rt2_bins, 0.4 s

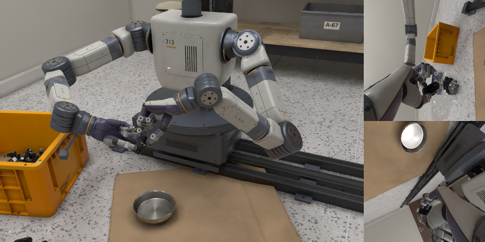R 537 58 356, 11 99 -4, -80 6 -59, 12, tips 15 30 124, 24 53 125, 6 61 124, -10 43 56, -22 42 51. L 518 75 384, 60 -28 -75, 20 96 -20, 9, tips 15 -29 124, 15 -63 125, 6 -44 67, -10 -42 59, -21 -40 54. Base. Camera 1207 564 885, -77 -42 -48, -46 89 -3

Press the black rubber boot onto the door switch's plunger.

0 128 128 128 128 128 128 255 128 128 128 128 128 128 128 129 129 128 128 128 128 128 128 128 129 127 130 127 124 255 128 128 128 128 128 128 128 128 128 128 128 128 128 128 128 128 128 128
